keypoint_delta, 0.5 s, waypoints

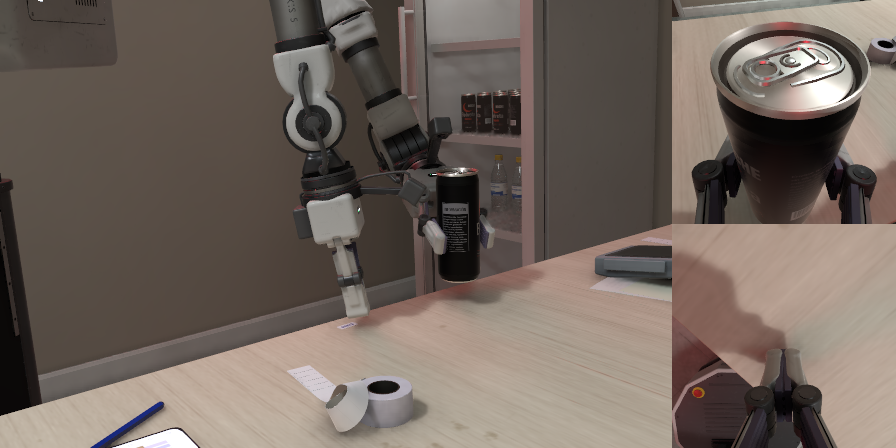R 7 284 850, 16 99 -4, -13 -2 -99, 0. L 143 227 915, 21 38 -90, -97 0 -23, 50. Camera 311, -1 21 98, 100 6 0

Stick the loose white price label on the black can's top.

R515506486481503502455504516 L500500500508499502492499498
